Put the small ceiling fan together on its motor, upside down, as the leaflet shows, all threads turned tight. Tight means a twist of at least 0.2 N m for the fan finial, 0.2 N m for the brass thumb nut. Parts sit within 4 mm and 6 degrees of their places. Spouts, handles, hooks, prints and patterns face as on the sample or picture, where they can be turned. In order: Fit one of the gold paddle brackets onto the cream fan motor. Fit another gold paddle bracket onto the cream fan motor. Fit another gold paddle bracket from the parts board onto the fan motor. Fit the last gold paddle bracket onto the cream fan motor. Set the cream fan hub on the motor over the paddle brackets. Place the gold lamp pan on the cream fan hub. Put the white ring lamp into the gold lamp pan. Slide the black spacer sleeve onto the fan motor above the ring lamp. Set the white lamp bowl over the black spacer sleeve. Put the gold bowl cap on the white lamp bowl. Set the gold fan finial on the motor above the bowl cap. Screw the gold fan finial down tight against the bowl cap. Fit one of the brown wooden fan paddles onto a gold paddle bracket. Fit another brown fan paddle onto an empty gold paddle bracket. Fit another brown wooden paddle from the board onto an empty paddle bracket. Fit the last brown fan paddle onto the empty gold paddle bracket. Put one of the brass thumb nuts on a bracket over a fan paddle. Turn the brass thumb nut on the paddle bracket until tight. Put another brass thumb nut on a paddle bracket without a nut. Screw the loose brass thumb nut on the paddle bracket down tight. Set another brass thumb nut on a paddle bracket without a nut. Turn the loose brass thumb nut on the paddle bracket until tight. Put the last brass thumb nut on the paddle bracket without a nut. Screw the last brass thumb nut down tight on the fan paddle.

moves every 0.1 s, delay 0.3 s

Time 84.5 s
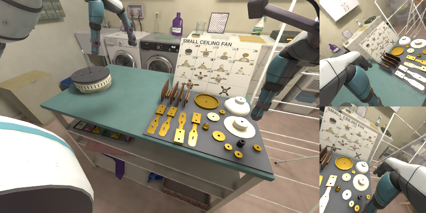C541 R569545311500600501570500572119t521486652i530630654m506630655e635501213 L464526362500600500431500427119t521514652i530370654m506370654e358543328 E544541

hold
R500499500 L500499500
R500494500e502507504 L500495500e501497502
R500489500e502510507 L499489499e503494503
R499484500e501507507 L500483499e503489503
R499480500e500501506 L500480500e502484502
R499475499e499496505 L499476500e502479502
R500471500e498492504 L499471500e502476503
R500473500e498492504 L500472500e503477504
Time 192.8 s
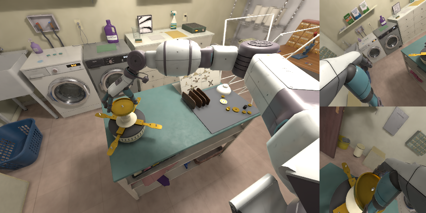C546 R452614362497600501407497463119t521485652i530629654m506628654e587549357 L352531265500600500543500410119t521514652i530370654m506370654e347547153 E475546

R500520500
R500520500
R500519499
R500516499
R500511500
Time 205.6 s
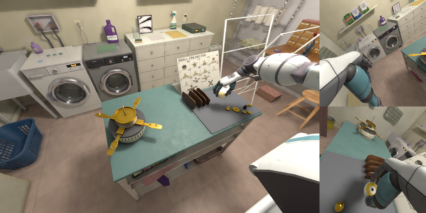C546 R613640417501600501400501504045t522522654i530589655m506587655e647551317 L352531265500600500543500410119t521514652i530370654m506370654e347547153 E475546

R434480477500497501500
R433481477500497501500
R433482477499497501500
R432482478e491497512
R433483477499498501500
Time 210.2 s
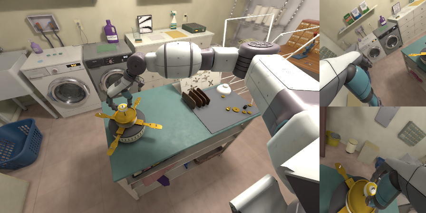C546 R451616363499600501402499480045t522523653i530589655m506587655e588549357 L352531265500600500543500410119t521514652i530370654m506370654e347547153 E475546

R500518500
R500512500
R500508500
hold
hold
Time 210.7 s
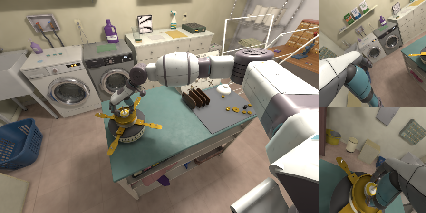C546 R452628362498600501402499480045t522523653i530589655m506587655e587555356 L352531265500600500543500410119t521514652i530370654m506370654e347547153 E475546

hold
Rt500506499i500496499m500498499
Rt500501500i500499500m500499500
Rt500499500i500501500m500501500
Ri500501500m500501500
Rt500499500i500501500m500502500
Rt500499500i500501500
Rt500495500i500506500m500505500
Rt500491500i500510500m500510500
Rt500493500i500508500
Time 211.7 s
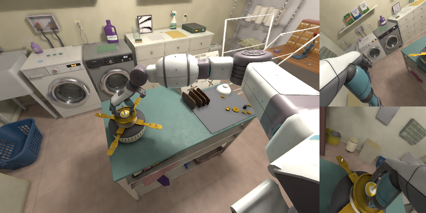C546 R451629363498600501402499480049t522521653i530590655m506589655e587556356 L352531265500600500543500410119t521514652i530370654m506370654e347547153 E475546

Rt500497500
Rt500502500
Rt500503500
hold
hold
R500496500t500501500
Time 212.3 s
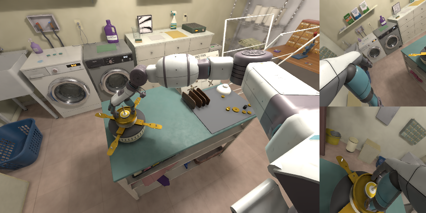C546 R451629363498600501402499480064t521515653i530599655m506599655e587556356 L352531265500600500543500410119t521514652i530370654m506370654e347547153 E475546

R500490500e501493501
R500480500e502488501
R500470500e502485501
R500462500e502483501
R500461500e502482501
R500465500499500500500e501485501
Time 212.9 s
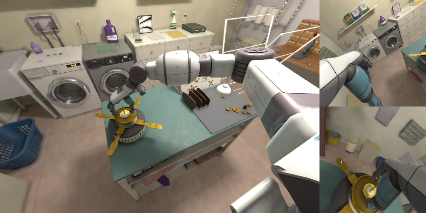C546 R452624362498600501402499480063t522516653i530599655m506599655e587554356 L352531265500600500543500410119t521514652i530370654m506370654e347547153 E475546

R500473500e501488501
R500485500
R500493501
hold
R500500500
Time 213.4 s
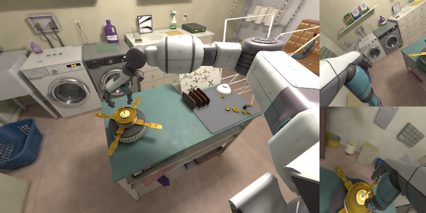C546 R452607362498600500402498480063t522516653i530599655m506599655e588546357 L352531265500600500543500410119t521514652i530370654m506370654e347547153 E475546

hold
R500500500t500502500i500498500m500498500
R503498501500502500500t500505500i500494500m500494500
R509496502500504500500t500508500i500491500m500491500
R523496505500507500500t500511500i500489500m500489500
R537498507500510500500t500510500i500494500m500494500
R552502511500512500500t500503500i500494500m500495500e551496479
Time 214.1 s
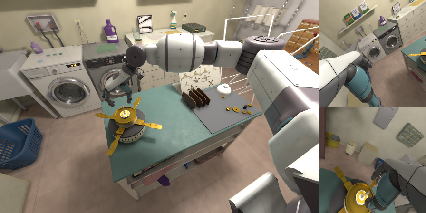C546 R452606362498600500402498481059t522518653i530598655m506597655e589545357 L353531265500600500543500410119t521514652i530370654m506370654e347547153 E475546

R562504513500513500500t500503500e558496473
R568505515500512500500t500501499i500496499m500498499e561497467
R570507514500511499500t500506499i500495499m500497499e559500464
R569507515500510499500t500502500i500500499m500499500e554499462
R569509515499509499500i500501500e551500460
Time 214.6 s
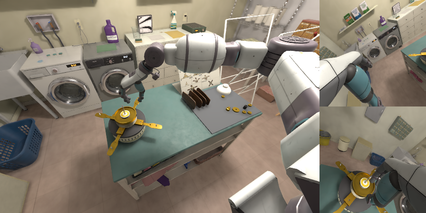C546 R472605367498600501400498498038t522528653i530586655m506586655e609543349 L352531265500600500543500410119t521514652i530370654m506370654e347547153 E475546

R569508515500509500500e547498458
R569508515500509499500
R569509515500509499500
R569508515500509499500
R569509515500508499500
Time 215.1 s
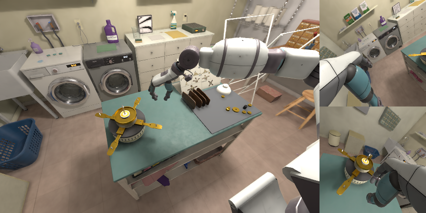C546 R507609374498600501401498516033t522531653i530584654m506585655e637543328 L352531265500600500543500410119t521514652i530370654m506370654e347547153 E475546

R569509515500508500500
R569511515499508500500
R569511515500508499500
R568511515500508499500
R568510515500509499500
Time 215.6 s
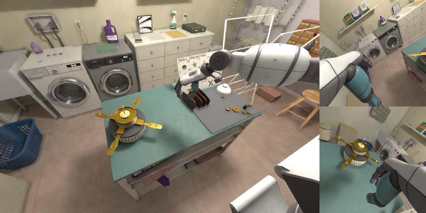C546 R542614381499600502405499531033t522531653i530585654m506585655e655542306 L352531265500600500543500410119t521514652i530370654m506370654e347547153 E475546

R569511515500509499500e513498473
R569512515500508499500e511500475
R568513515500508500500e508500480
R568512515500509500500e507500482
R569514515500509499500
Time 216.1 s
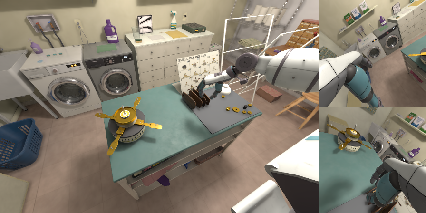C546 R578619388500600501410499545033t522531653i530585654m506585655e664540289 L352531265500600500543500410119t521514652i530370654m506370654e347547153 E475546

R568514515500509499500
R568515514500509499500
R568516514500510499500
R567518515500510499500
R566520515500510499500
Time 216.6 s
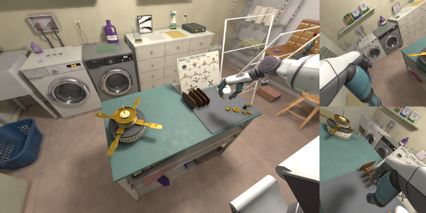C546 R613626396500600501418499557033t522531653i530585654m506585655e667540281 L352531265500600500543500410119t521514652i530370654m506370654e347547153 E475546

R565523515500511499500
R562526514500513499500
R552530511501513499500
R539533508501512498500
R523533505500508498500
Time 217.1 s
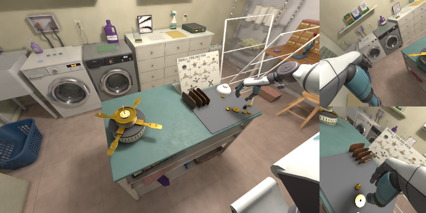C546 R647635403500600500429500571033t522531653i530585654m506585655e666540283 L352531265500600500543500410119t521514652i530370654m506370654e347547153 E475546

R509531503500504499500
R502524502
R500517500
R499508500
hold
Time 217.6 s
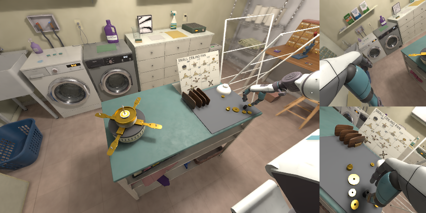C546 R665650406500600500442500581033t522531653i530585654m506585655e663543291 L352531265500600500543500410119t521514652i530370654m506370654e347547153 E475546

R499500500
hold
hold
hold
hold
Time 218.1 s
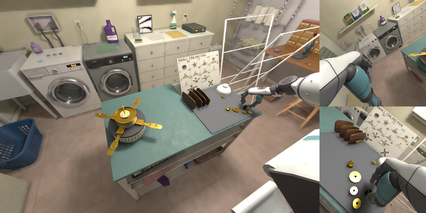C546 R665655406501600500442500582033t522531653i530585654m506585655e662544294 L352531265500600500543500410119t521514652i530370654m506370654e347547153 E475546

hold
R499500500
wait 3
R501501500
R501503499500501500500
R501505499
R500505499
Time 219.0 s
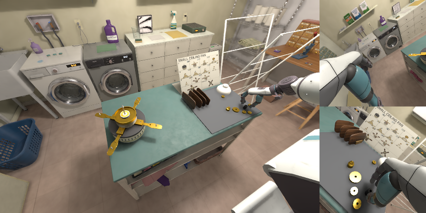C546 R664655406501600500442500582033t522531653i530585654m506585655e662544293 L352531265500600500543500410119t521514652i530370654m506370654e347547153 E475546

R500505500
R500506500
R500506500
R500506500
R500505500
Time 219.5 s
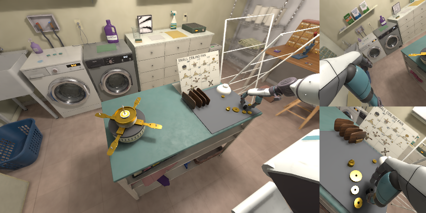C546 R665657406501600500443500582033t522531653i530585654m506585655e662544294 L352531265500600500543500410119t521514652i530370654m506370654e347547153 E475546

R500505500
R500504500
R500504500
hold
hold
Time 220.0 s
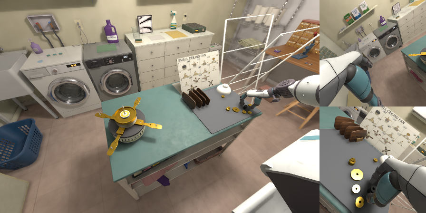C546 R665660406501600500443500582033t522531653i530585654m506585655e661545296 L352531265500600500543500410119t521514652i530370654m506370654e347547153 E475546

R500500500
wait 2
Rt500504500i500498500m500496500
Rt500505500i500496500m500494500
hold
Rt500504500i500496500m500494500
Rt499504500i500496500m500494500
